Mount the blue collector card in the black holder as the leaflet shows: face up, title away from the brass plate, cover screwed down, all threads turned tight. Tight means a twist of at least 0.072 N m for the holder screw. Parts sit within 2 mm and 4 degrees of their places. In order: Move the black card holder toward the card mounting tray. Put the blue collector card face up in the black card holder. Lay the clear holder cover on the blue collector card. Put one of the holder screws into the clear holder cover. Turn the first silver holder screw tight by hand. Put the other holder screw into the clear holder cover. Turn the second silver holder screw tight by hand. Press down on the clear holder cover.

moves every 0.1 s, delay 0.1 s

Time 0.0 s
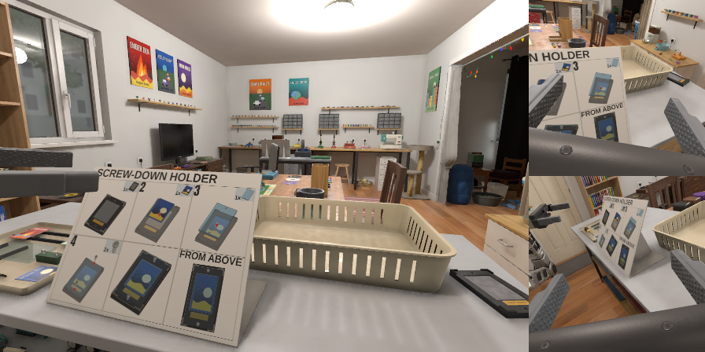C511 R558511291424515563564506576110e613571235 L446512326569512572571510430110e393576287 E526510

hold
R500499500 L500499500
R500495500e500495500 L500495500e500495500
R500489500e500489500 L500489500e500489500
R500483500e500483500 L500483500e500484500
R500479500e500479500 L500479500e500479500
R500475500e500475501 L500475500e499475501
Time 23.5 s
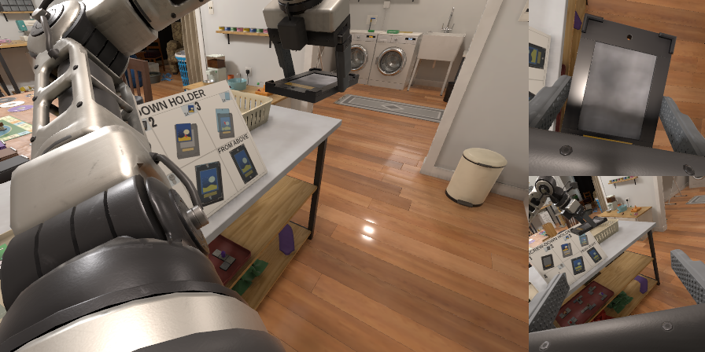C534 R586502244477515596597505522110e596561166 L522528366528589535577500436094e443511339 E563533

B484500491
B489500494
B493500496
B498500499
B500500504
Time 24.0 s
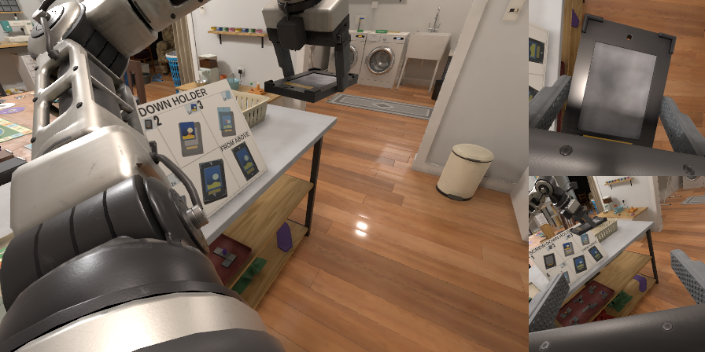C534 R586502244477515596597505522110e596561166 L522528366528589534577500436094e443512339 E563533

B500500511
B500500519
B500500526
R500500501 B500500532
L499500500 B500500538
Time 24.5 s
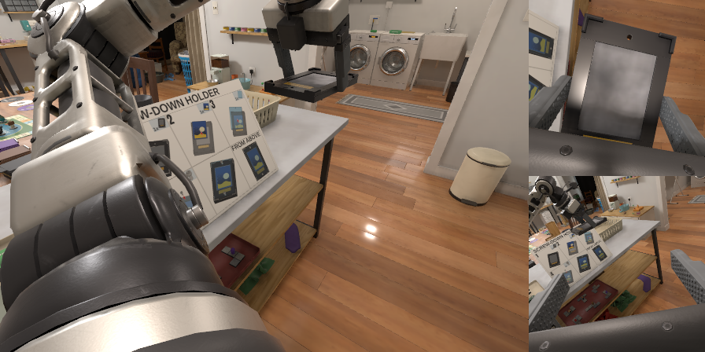C534 R586502244477515596597505522110e596561166 L522528366528589534577500436094e443512339 E563533

B500500545
L499499500 B499500551
B499500557
R499500500 B500500562
B501500566
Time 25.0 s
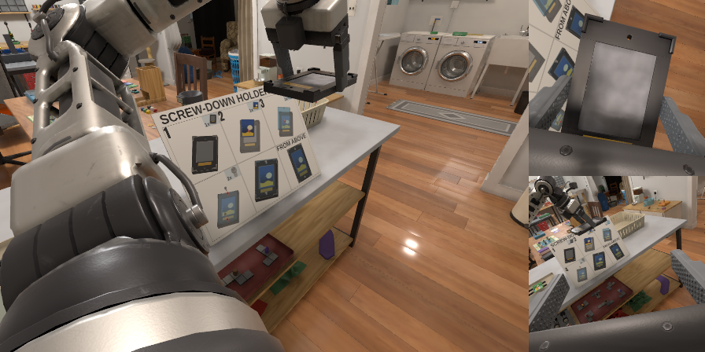C534 R586502244477515596597506522110e596561166 L522528366528589534577500436094e442512339 E563533

L500500500 B500500570
R500500500 B500500574
B500500578
L499499500 B500500580
B500500582
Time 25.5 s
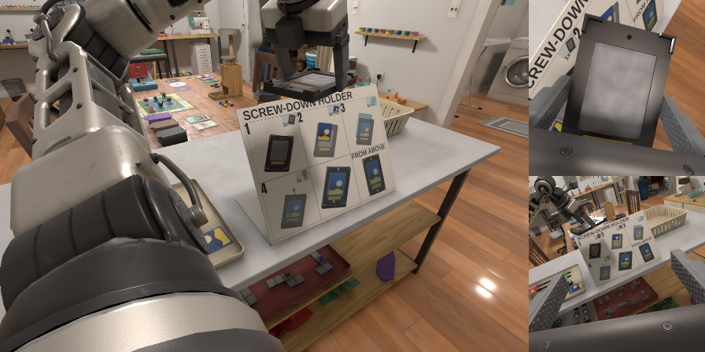C534 R586502244477515596597505522110e596561166 L522528366529589534577500436094e443512340 E563533

B500500584
B500500585
R500500500 B500500585
B500500584
B500500583
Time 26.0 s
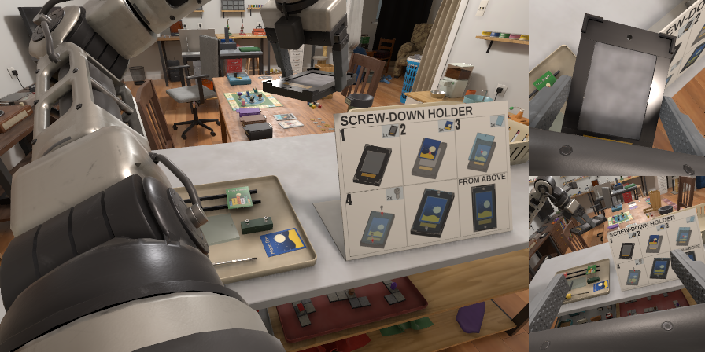C534 R586502244477515596597506522110e598561169 L521528366529589534577500436094e439513338 E563533

B500500582
B500500580
B500500577
B500500574
B500500570
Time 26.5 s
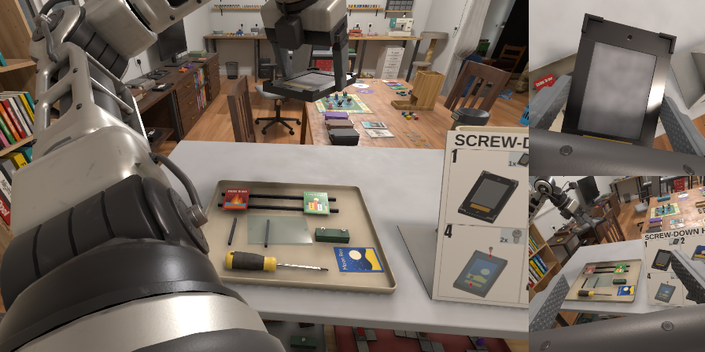C534 R586502244477515596597506522110e596561166 L521528366529589534577500436094e442513340 E563533

B500500566
B500500561
L501500500 B500500556
B500500550
R500500499 B500500544
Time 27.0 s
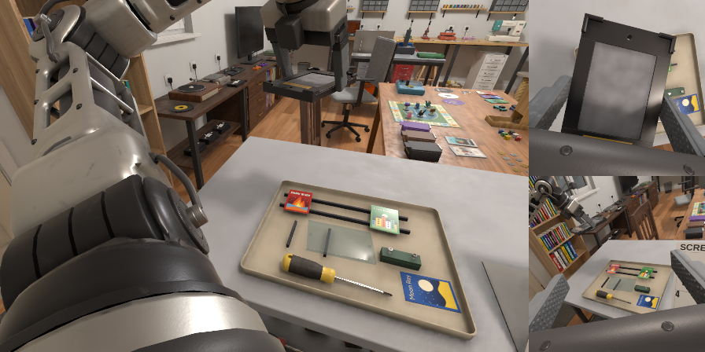C534 R586502244477515596597505522110e596561166 L521528366529589534577500436094e442513339 E563533

L500499499 B500500538
B500500532
B500500525
B500500518
R501500499 L502499499 B500500511
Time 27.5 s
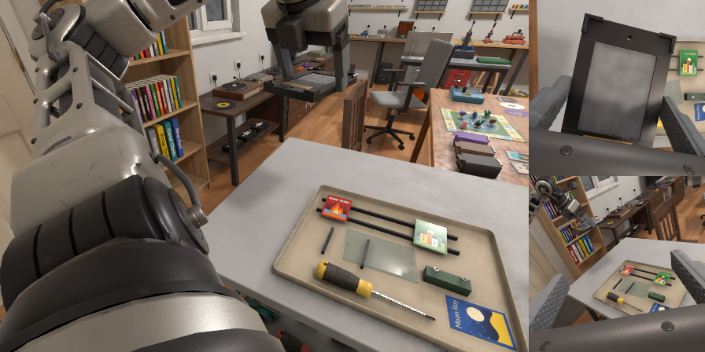C534 R586502244477515596597505522110e596561166 L522528366529589534577500436094e443512339 E563533

hold
hold
hold
hold
E497501
E479507
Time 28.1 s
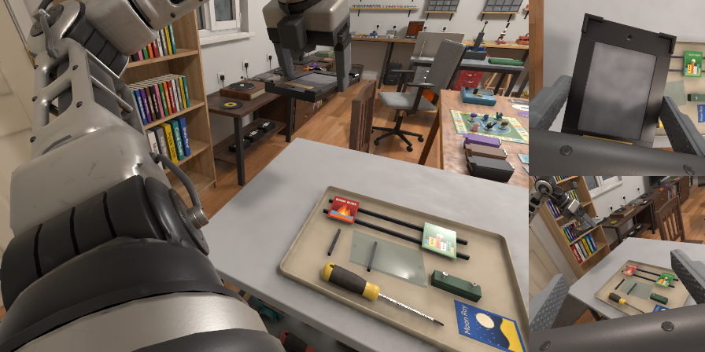C534 R586502244477515596597505522110e596561166 L522528366528589534577500436094e443511339 E563533

E449517
E419528
E404533
E410531
E438521
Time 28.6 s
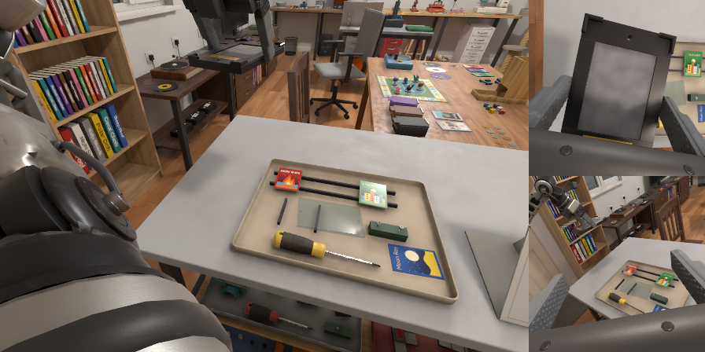C540 R578499268452515586587505548110e609559195 L483526367518589541592500460094e414509320 E547539

hold
hold
hold
hold
hold
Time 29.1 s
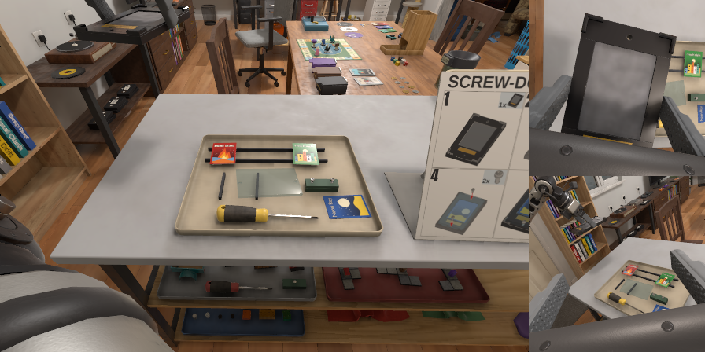C544 R567498285434515574575505566110e614557220 L453524361509589544598500480094e396508300 E534543

hold
L497506501500498500500
L493514502500495500500
L489521504500492500500
L487524505500491500500e496527505
L488526504500490500500e494519498
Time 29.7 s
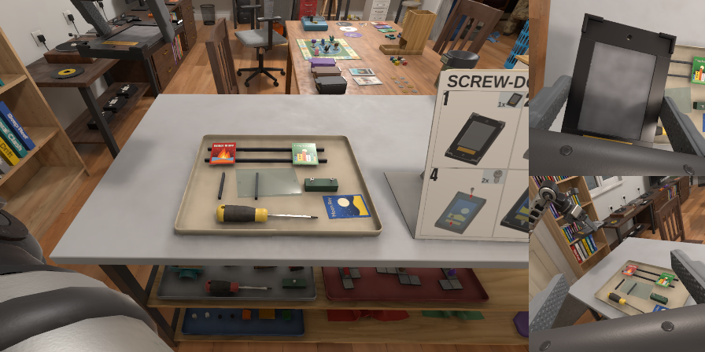C544 R567498285434515574575505566110e614557220 L450531362505589544599500489094e395514301 E534543

L486529505500489500500e492502488
L484533505500488500500
L482536505500487500500
L480541506500484500500
L478546506499480500500
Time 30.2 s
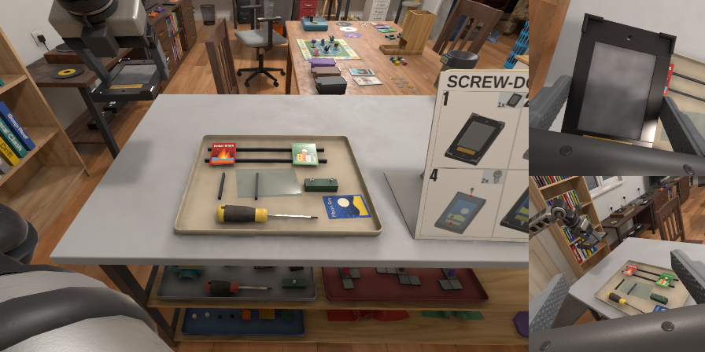C544 R567498285434515574575505566110e614557220 L443547365496589545600500508094e391515295 E534543

L479545505499476500500
L483539504500473501500
L489532502500470501500
L492527500500467500500
L494524498501466500500
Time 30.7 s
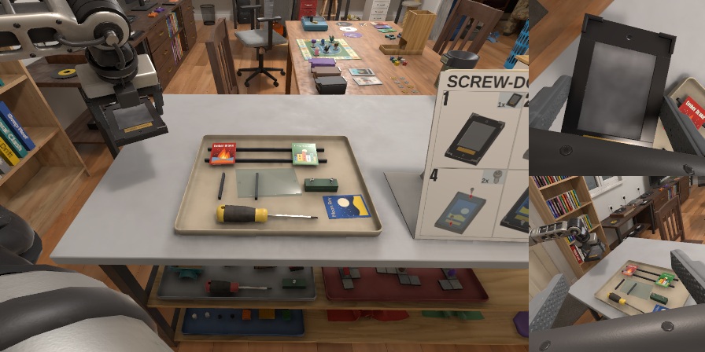C544 R567498285434515574575505566110e614557220 L433571367474590536582500557094e392517298 E534543

L494524498500466500500
L495524498500466500500
L495524497500465500500
L496523497500465501500
L497523497500466501500
